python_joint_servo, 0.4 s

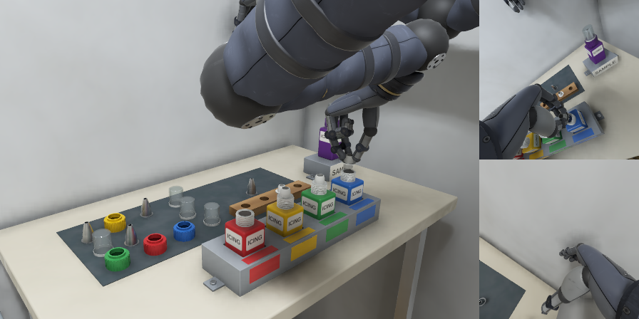R joints 64 26 -41 83 36 -89 32, 680 -190 314, 0 0 -100, 100 0 0, 96, tips 15 -12 123, 21 106 124, 4 106 125, -13 107 122, -28 104 102. L joints 55 -3 -92 103 19 -105 97, 384 -132 133, 0 0 -100, -100 -1 0, 7, tips 15 -33 124, 23 -54 125, 6 -56 126, -10 -41 58, -21 -41 53. Torso joints 827. Camera 21 504 374, 67 -66 -34, -70 -72 0
right.servo_j([1.111, 0.454, -0.713, 1.443, 0.632, -1.552, 0.556])
right.gripper.move(0.096)
right.move_thumb(0.015, -0.012, 0.123)
right.move_index(0.021, 0.106, 0.124)
right.move_middle(0.004, 0.106, 0.125)
right.move_ring(-0.013, 0.107, 0.122)
right.move_little(-0.028, 0.104, 0.102)
left.servo_j([0.964, -0.058, -1.604, 1.794, 0.327, -1.829, 1.696])
left.gripper.move(0.007)
left.move_thumb(0.015, -0.033, 0.124)
left.move_index(0.023, -0.054, 0.125)
left.move_middle(0.006, -0.056, 0.126)
left.move_ring(-0.010, -0.041, 0.058)
left.move_little(-0.021, -0.041, 0.053)
torso.move(0.827)

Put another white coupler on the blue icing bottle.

left.servo_j([0.960, -0.058, -1.606, 1.788, 0.327, -1.825, 1.695])
left.gripper.move(0.000)
left.move_thumb(0.015, -0.044, 0.121)
left.move_index(0.022, -0.050, 0.124)
left.move_middle(0.006, -0.049, 0.123)
left.move_ring(-0.011, -0.042, 0.056)
left.move_little(-0.021, -0.042, 0.052)
